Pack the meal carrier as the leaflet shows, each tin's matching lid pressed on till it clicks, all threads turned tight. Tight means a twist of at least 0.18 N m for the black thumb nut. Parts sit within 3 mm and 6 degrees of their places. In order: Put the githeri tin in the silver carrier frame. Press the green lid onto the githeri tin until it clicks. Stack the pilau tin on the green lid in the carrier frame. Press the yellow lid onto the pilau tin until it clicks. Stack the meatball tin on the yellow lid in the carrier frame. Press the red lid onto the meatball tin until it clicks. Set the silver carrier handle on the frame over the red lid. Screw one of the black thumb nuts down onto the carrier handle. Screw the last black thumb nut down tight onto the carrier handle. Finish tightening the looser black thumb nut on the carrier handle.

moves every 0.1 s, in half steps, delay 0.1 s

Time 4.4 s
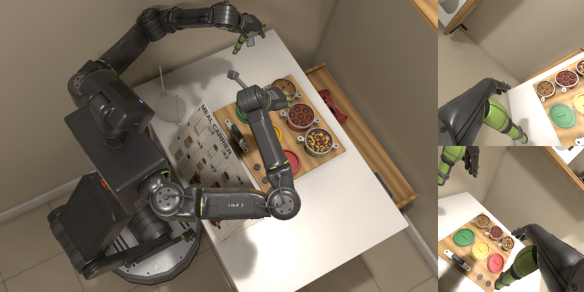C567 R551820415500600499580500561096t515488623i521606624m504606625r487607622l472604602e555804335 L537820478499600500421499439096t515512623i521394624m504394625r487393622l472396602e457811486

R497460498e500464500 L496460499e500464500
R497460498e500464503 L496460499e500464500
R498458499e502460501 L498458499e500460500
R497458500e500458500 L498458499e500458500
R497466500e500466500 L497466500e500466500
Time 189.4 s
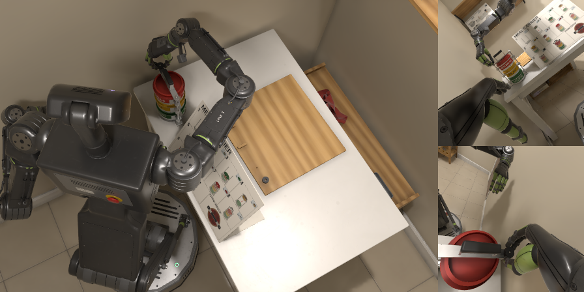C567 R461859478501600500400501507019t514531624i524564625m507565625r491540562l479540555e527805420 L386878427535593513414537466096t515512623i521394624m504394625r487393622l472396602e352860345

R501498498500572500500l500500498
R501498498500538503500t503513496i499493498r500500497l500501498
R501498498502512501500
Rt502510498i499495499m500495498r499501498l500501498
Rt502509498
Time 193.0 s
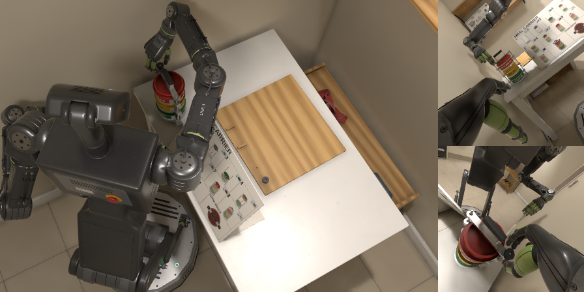C567 R461858477500600500426500432031t515524624i524569625m506570625r490540566l478540559e505805429 L385878427535593513414537466096t515512623i521394624m504394625r487393622l472396602e352860345

hold
Rt500501500i499499500m501498500
Rt500504500i499496500m501495500
hold
Rt500504500i500496500m500495500
Rt500503500i500496500m500495500
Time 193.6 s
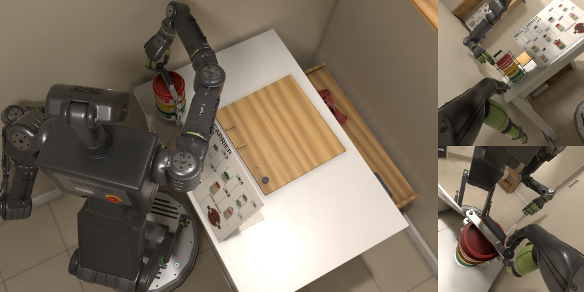C567 R461858477500600500426500432024t515527624i523566625m507566625r490540566l478540559e505805429 L385878427535593513414537466096t515512623i521394624m504394625r487393622l472396602e352860345

Rt500501500i500496500m499500500
Ri500501500m500499499
Rt500506499i500499500m500496499r500500499l501500499
Rt501510498i500498499m500494498r500500497l501500497
Ri500497499
Rt501510498i499496499m499493498r500500497
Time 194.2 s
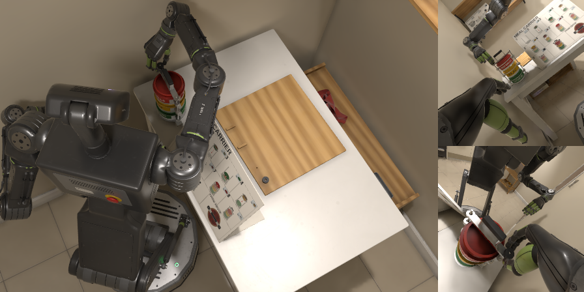C567 R461858477500600500426500432020t515529624i524563625m507564626r490540565l479540558e505805429 L385878427535593513414537466096t515512623i521394624m504394625r487393622l472396602e352860345

Rr500500497l500500498
Rl500500498
Ri500497499r500500497l501501498
Rr500500497l501501498
R501498498500532500500e541498490
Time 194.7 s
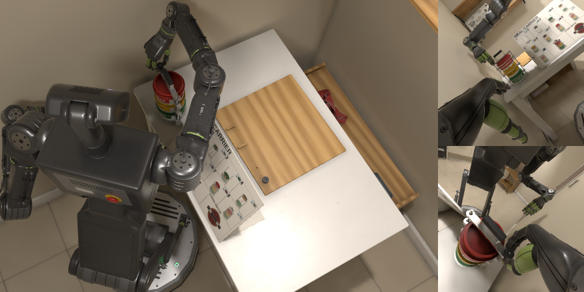C567 R461858477500600500426500432019t515529624i523562625m506564626r491540560l479540555e505805429 L385878427535593513414537466096t515512623i521394624m504394625r487393622l472396602e352860345

R501498498501576498500t500510497r500501498l500500498
R504498498500604500500t500511497i499496499l500500498
R504498498499610502500t500512496i499495499m500493497r499501498e608500449
R501498498499604502500t501513496m500492496r499501499l500501499
R501498498500592500500i499494498m500491496e565460463
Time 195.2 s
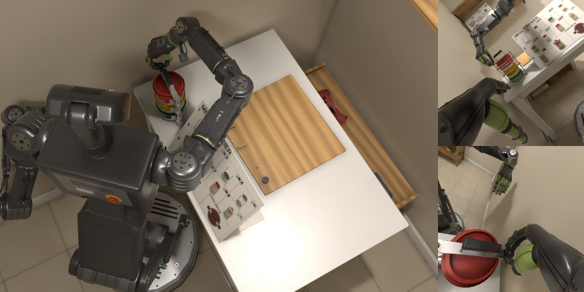C567 R461859477501600500400501502018t515531624i524563625m506564626r490541557l479541552e526805421 L385878427535593513414537467096t515512623i521394624m504394625r487393622l472396602e352860345

R503498500502580501500r500502499
R503498500502548501500l500501499
R503498500502520501500
R503498500
R503498500500500500500t501508498i499496499m500493498
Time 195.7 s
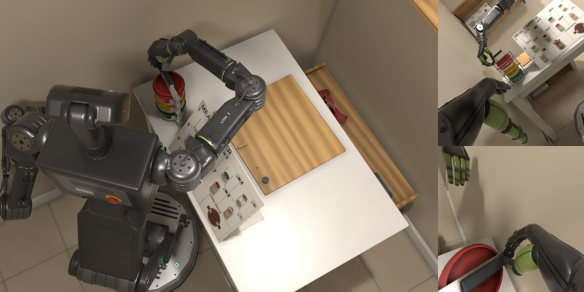C567 R461859477500600500412500547018t515530624i524563625m506564625r490543556l478542551e535798416 L385878427535593513413537467096t515512623i521394624m504394625r487393622l472396602e352861345

Rt501509498
Rt501511497i499495499m500492497
Rt501509498i499496499m500494498
Rt500503499i500498499m500498499
Rt500499500i500501500m500501500
Rt500497500i500503500m500503500
R501498498t500495500i500505500m500505500
hold
Rm500503500
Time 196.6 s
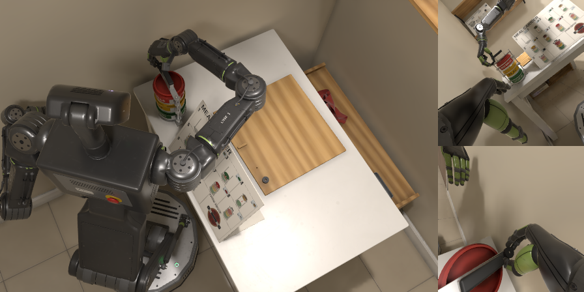C567 R461859478500600500412500547024t515527624i524566625m506567626r490543556l478542551e535798416 L385878427535593513414537466096t515512623i521394624m504394625r487393622l472396602e352861345

Rr500498503l500499501
R500498497500494500500i500501500r500498506l501498505
R501498498500466500500r500499505l500498504
R502498497500434500500t500499500r500500503l501498506
R500496497502412501500r500500502l500499504
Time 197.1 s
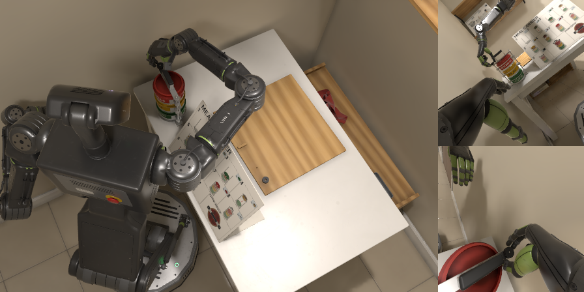C567 R461859478501600500407501538030t515524624i524569625m506570626r490541561l479540554e534800416 L385878427535593513414537467096t515512623i521394624m504394625r487393622l472396602e352861345

R500498497502398501500i500501500r500500502l501499504
R500498497502390501500r500500502l500500502
R500498497501388498500r500500502e376494550
R498496496501410498500r500500502
R498496496500454500500
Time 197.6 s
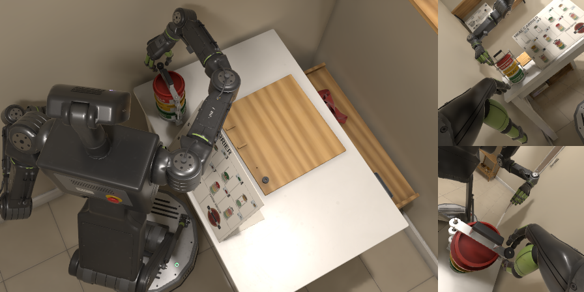C567 R461859478500600500414500448031t515524624i524570625m506570626r490541564l479539559e512805427 L385878428535593513413537466096t515512623i521394624m504394625r487393622l472396602e352860345

hold
R507498497501498498500r500499501
hold
hold
R498498499t500504500i500491500m500494499
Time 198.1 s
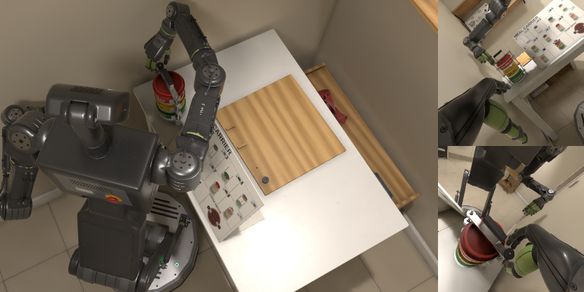C567 R461858477500600500427500432031t515524624i524570625m506570626r490540566l479539559e505804429 L386878427535593513413537466096t515512623i521394624m504394625r487393622l472396602e352860345

Rt500509500
Rt500504500i499496500m500494499
Rt500499500i499497500m500495500
Rt500503499m500499500
Rt501509498i499495499m500497499r500500497l500500498
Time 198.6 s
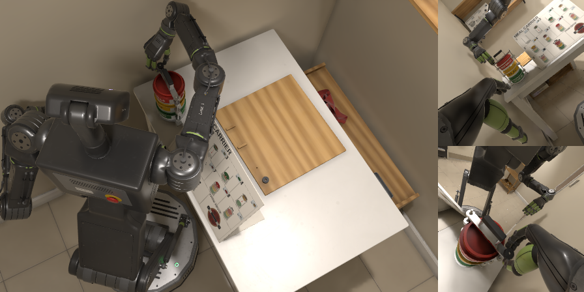C567 R461858477500600500427500432022t515526624i524563625m506564625r490540566l479539559e505804429 L385878427535593513414537466096t515512623i521394624m504394625r487393622l472396602e352860345

R501498498t501511497l501500497
Rt501511498i500495499m500496499r500500497
Rm500495498r500500497l501501497
Rr500500497
Rr500500497l500500498
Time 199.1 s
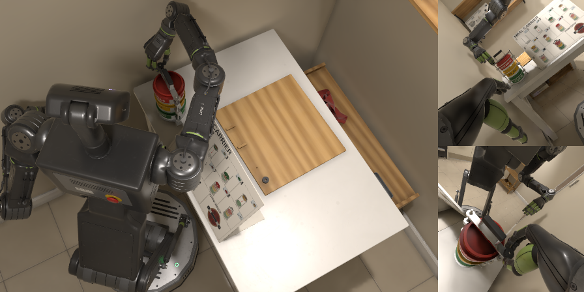C567 R461858478500600500427500432019t515529624i524562626m507564625r490540562l479540556e504804429 L385878427535593513414537466096t515512623i521394624m504394625r487393622l472396602e352860345

Rr500500497l500500498
R501498498500520500500
R501498498500564500500r500501497l500501498e579504478
R504498498500598500500
R504496498500610500500e614500451
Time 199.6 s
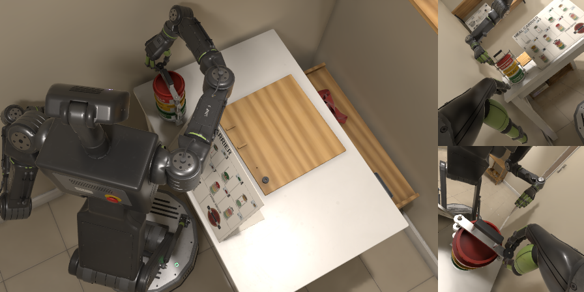C567 R461859478501600500410501457019t515529624i524562626m507563625r491540558l479540553e512805427 L385878428535593513414537467096t515512623i521394624m504394625r487393622l472396602e352860345

R504498498499606502500t502511497i498494498m499494498r499501499l500501499e595486452
R503498500500596503500t503512496i498493497e571466462
R503498500502586501500t503513496m499493497r499501499l500501499
R503498500502560501500r500502499
hold
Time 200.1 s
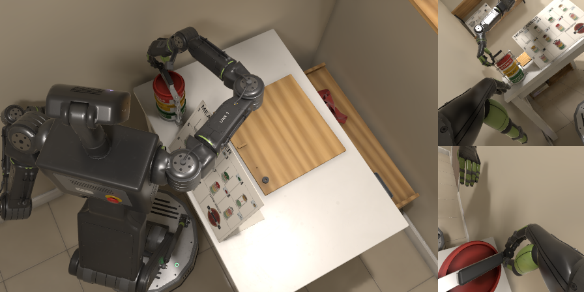C567 R461859478501600500409500542018t515530624i524562625m506564625r490541556l478542551e534799417 L385878427535593513414537467096t515512623i521394624m504394625r487393622l472396602e352860345

R503496500500506500500t502509498i499494499m500495499
Rt502508498
Rt502510497i498493498m500494498
Ri498493498
Rt500505499i499497499m500498499
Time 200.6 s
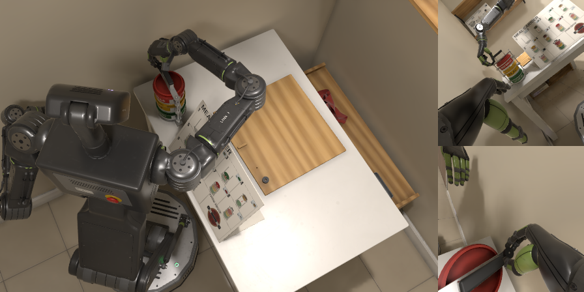C567 R461858478500600500412500547019t515529624i524562626m506564625r490543556l478542551e535798416 L385878427535593513414537466096t515512623i521394624m504394625r487393622l472396602e352860345

Rt500499500i501501500m500501500
Rt500497500i501503500m500503500
Rt500496500i500505500m500505500
Rt500495500i499507500m500505500r500499502l500499501
Rt500497500r500498506l500499503
Ri500503500r500499505l500499504
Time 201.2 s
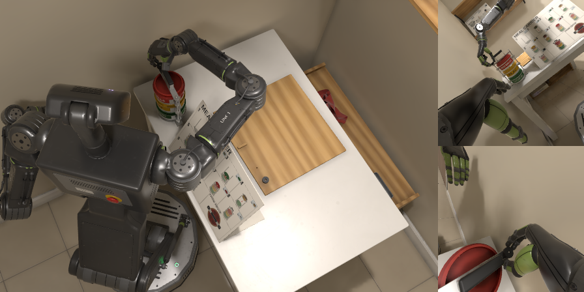C567 R461858478500600500412500547028t515525624i524568626m506569625r490543556l478542551e535797416 L385878427535593513414537467096t515512623i521394624m504394625r487393622l472396602e352860345

Rr500499503l501497504
R500498497500474500500i500499500r500500502l501499505
R501498496500440500500r500500502l501499504
R501500496500418500500r500500502
R500498497500404500500r500500502l500500502
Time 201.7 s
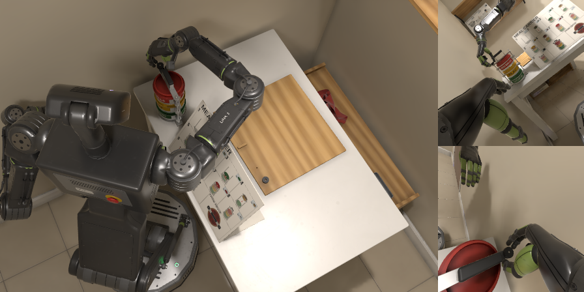C567 R461858478501600500404501528032t515524624i524570626m506570625r490541562l479539558e533801417 L385878427535593513414537467096t515512623i521394624m504394625r487393622l472396602e352860345

R498498499502392501500r500500502
R500498497502388501500r500500502e385498551
R498498496500398500500
R500496497501438498500r500499501
hold
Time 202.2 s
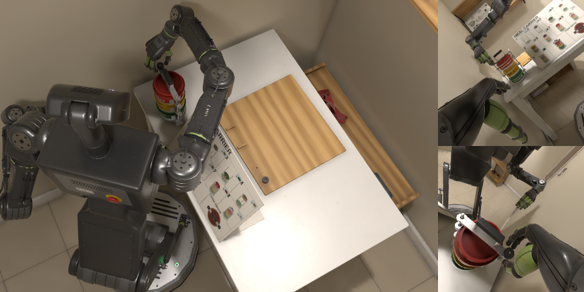C567 R461859478499600500421499439031t515524624i524570626m506570625r490541565l478539560e508804428 L385878428535593513414537466096t515512623i521394624m504394625r487393622l472396602e352860345

R507498497
hold
hold
Ri500497500m500498500
Rt500509501i500493500m500495500
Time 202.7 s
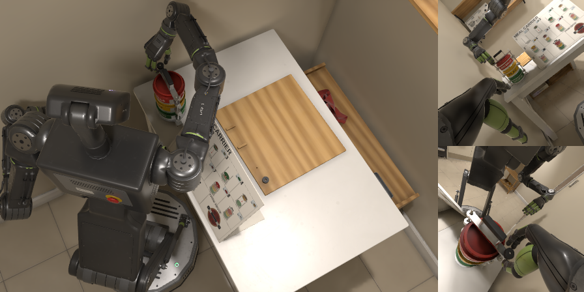C567 R461858477500600500427500432031t515524624i524570626m506570625r490540566l478539560e505804429 L386878427535593513413537466096t515512623i521394624m504394625r487393622l472396602e352860345

Rm500495500
Rt500504500i500494500m500495500
Rt500499499m500495499
Rt500508498i499496499m500498499l500500499
Rt501514496i499494498m500497498r500500497l501500497
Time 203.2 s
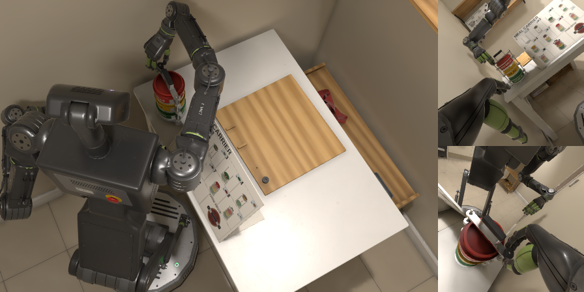C567 R461858478500600500427500432021t515527625i524563626m506564625r490540566l478539560e505804429 L385878427535593513414537467096t515512623i521394624m504394625r487393622l472396602e352860345

Rt502519495i499493497m500496498
Rt502517495m500495498r500500497
Rm500494498r500500497l501500498
Rt501515496l501500498
Rr500500497l500500498
Rr500500497l500500498
R500496497500528500500
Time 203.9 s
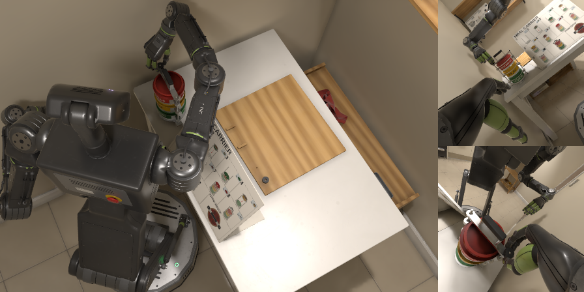C567 R461859478500600500426500432018t515530624i524562625m506564625r490540561l479539555e505804429 L385878428535593513414537467096t515512623i521394624m504394625r487393622l472396602e352860345

R500498497500572500500r500501497l500501498e587506474
R502498497500602500500
R502496497499610502500t500511497i499495499m500497499l500501498e611492451
R501496498500602503500t501511497m500496498r499501499
R500498500502590501500t502513497m500494498l500501499e562468465
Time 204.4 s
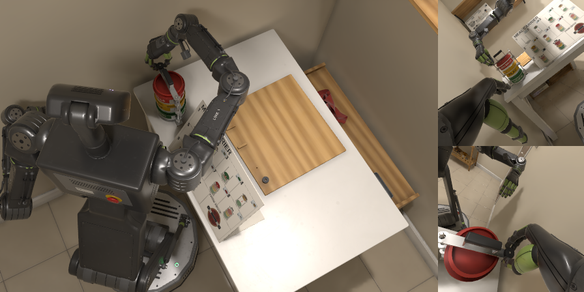C567 R461859477501600500400501491018t515530624i524562625m506565625r490541557l479540552e525804422 L386878427535593513414537466096t515512623i521394624m504394625r487393622l472396602e352860345

R502498501500580500500t503515496i498493498m499493497r499501499
R502498501499554502500t502513497m499493498r500502499l500501499e522462486
R500498500500524503500t501511497i498494498m499494498
Ri499494498m500495498
Rt501513496i499493498m500495498
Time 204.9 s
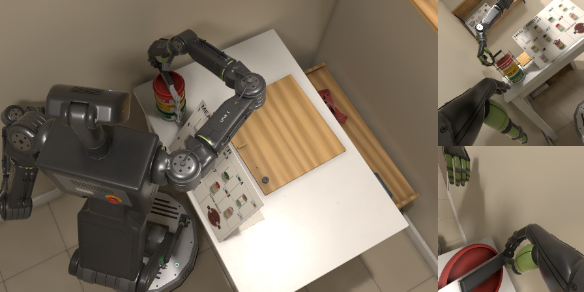C567 R461859477500600500412500547018t515530625i524562626m506565625r490543556l478542551e535796416 L385878427535593513414537466096t515512623i521394624m504394625r487393622l472396602e352860345

Rt501512497i499494498
Rt500505499i499498499m500498499
Rt500499500i500501500m500501500
Rt500497500i500503500m500503500
R501498498t500495500i500505500m500505500
Rt500494500i499507500m500506500r500498504l500499503
Rt500496500m500502500r500499504
Ri500502500r500498507l501498506
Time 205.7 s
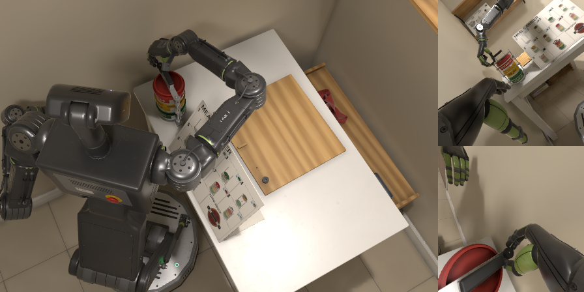C567 R461859478500600500412500547029t515525625i524568626m506570625r490542556l478541551e535796416 L385878428535593513414537466096t515512623i521394624m504394625r487393622l472396602e352860345

R500498497500498500500l501499503
R500498497500472500500r500500504l500500502e492532504
R501498498501438498500t500501500r500500502l500500502e472560515
R502500497500416500500r500500502
R501496498500400500500
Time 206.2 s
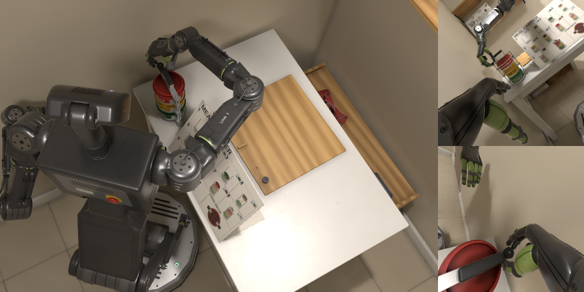C567 R461859478501600500404501527032t515523625i524570626m506570625r490541564l478540556e533802417 L385878427535593513414537466096t515512623i521394624m504394625r487393622l472396602e352860345

R500500497500392500500r500500502l500500502
R497498498502388501500
R498498496502402501500
R498496496501444498500l501499501
hold
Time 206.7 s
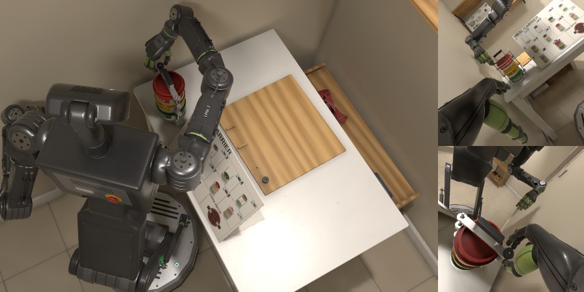C567 R461859478499600500421499438031t515524625i524570626m506570625r490541566l478540559e508806428 L385878428535593513414537466096t515512623i521394624m504394625r487393622l472396602e352860345

R507498497501498498500
hold
hold
Rt500506500i500494500m500496501
hold
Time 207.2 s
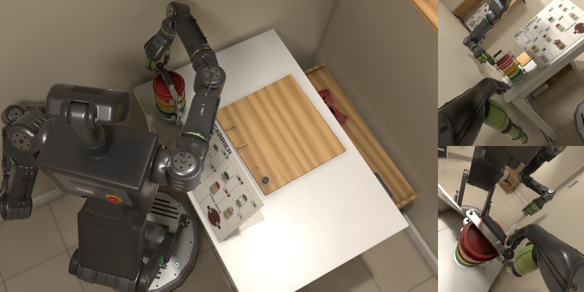C567 R461859477499600500427500432031t515524625i524570626m506570625r490541566l479539560e505805429 L386878427535593513414537466096t515512623i521394624m504394625r487393622l472396602e352860345

R501498498501500498500t500506500i500494500m500495500
Rt500501500i500495500m500494500
Rt500505498i500498499m500498499r500500499l500500499
Rt501510497i499497498m500497498r500500497l500501498
Rt501516495i499495498m500496497l501500497
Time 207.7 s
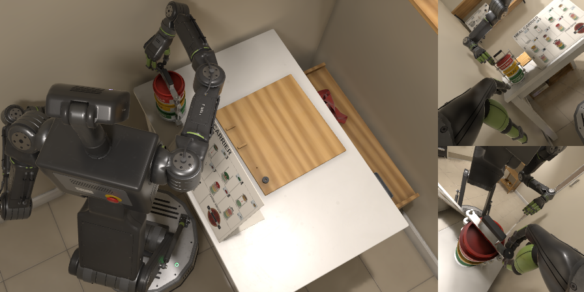C567 R461859478500600501427500432021t515528625i524563626m506564626r490541566l479539560e504805429 L385878427535593513414537467096t515512623i521394624m504394625r487393622l472396602e352860345

Rm500495498r500500497l501500497
Rr500500497l501500497
Rm500494498r500500497
Rr500500497l500500498
Rr500500497l500500498
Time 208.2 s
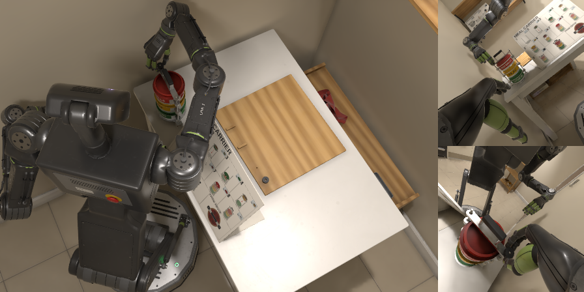C567 R461859478500600501427501432018t515530624i524563625m506564625r490540562l479539555e504805429 L385878428535593513414537467096t515512623i521394624m504394625r487393622l472396602e352860345

R501496496500514500500e518496498
R502496497500554500500r500501497l500501498
R502496497500592500500e610504463
R502496497499608502500
R502496497499608502500r499501499l500501499
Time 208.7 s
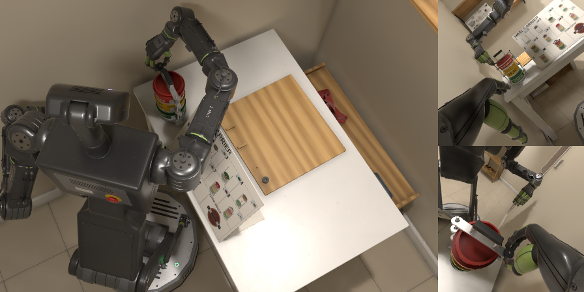C567 R461859478501600501407501462018t515530624i524563625m506564625r490541558l479540553e517805425 L385878427535593513414537466096t515512623i521394624m504394625r487393622l472396602e352860345

R501496498500598503500e576474458
R500496500502588501500
R500496500502566501500t503513496r500501499l500501499
R501496498502532501500
hold
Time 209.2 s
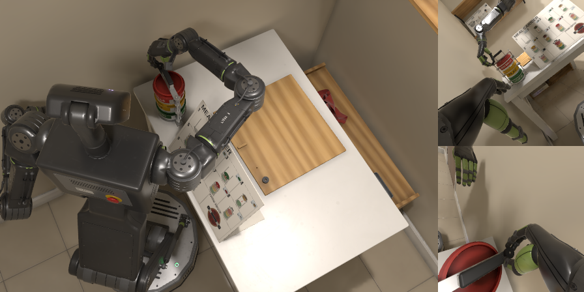C567 R461859478500600500410500543018t514530624i524563625m506564625r490542557l478541551e535799416 L385878427535593513414537467096t515512623i521394624m504394625r487393622l472396602e352860345

hold
R501496498500500500500
hold
hold
R501494498
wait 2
Rt501509498m500495498
Rt500503499i500498499m500498499
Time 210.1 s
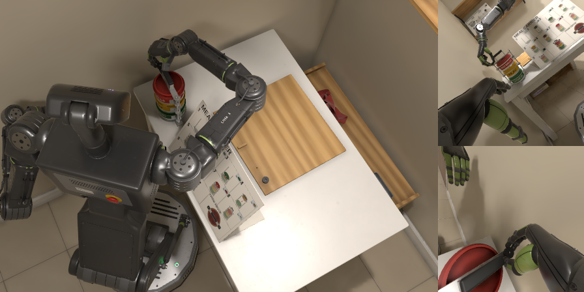C567 R461859478500600500412500547019t515530624i524563625m507564625r490543556l478542551e536799415 L385878427535593513414537466096t515512623i521394624m504394625r487393622l472396602e352860345

Rt500499500i500501500m500501500
Rt500497500i500503500m500503500
R502496497t500496500i500505500m500505500
hold
Ri500503500r500499502l500499501
Rt500498500i500502500r500499504l500498504
R500498497500494500500l501497504
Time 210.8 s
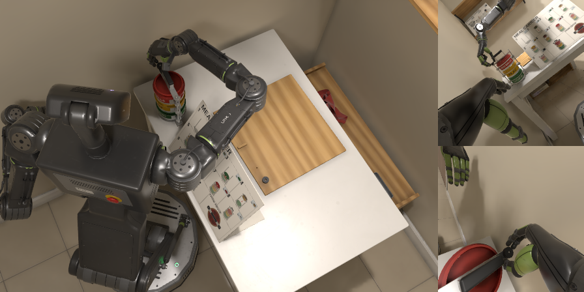C567 R461858478500600501412500547029t515525624i524569625m507570625r490542556l478542551e536799415 L385878427535593513414537466096t515512623i521394624m504394625r487393622l472396602e352860345

R500498497500464500500r500499506l501499505
R501498498500434500500
R501498498500414500500r500499505l500500503
R500498497500400500500r500500502
R500500497502392501500r500500502l500500502
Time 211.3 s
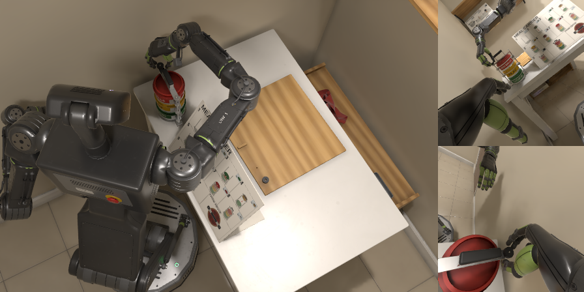C567 R461858478500600500400500507031t515524624i524570625m507570625r490540564l479539557e529804419 L385878427535593513413537466096t515512623i521394624m504394625r487393622l472396602e352860345

R500498497503388500500e381490550
R499498494501408498500
R498496496500454500500
R502498497501486498500
hold
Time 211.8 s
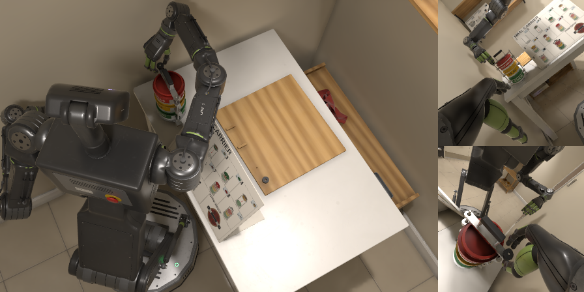C567 R460858477499600500426499432031t515524624i524570625m507570625r490541566l478539559e505804429 L385878428535593513414537466096t515512623i521394624m504394625r487393622l472396602e352860345

hold
hold
hold
R500500500
R501500498
